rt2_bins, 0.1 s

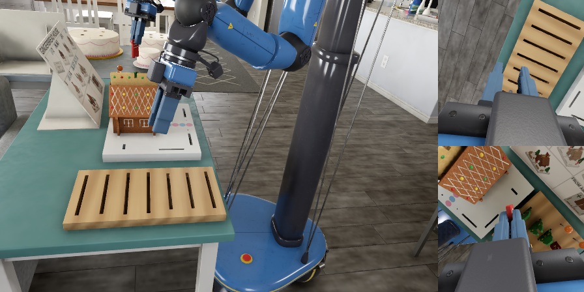R 527 -157 265, 17 30 -94, 88 -48 1, 7. L 413 448 252, 28 19 -94, 31 -94 -10, 26. Base. Camera 378 1033 549, -13 -86 -50, -99 10 9

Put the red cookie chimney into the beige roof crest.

0 126 146 133 128 128 142 236 128 128 128 128 128 128 185 128 128 128
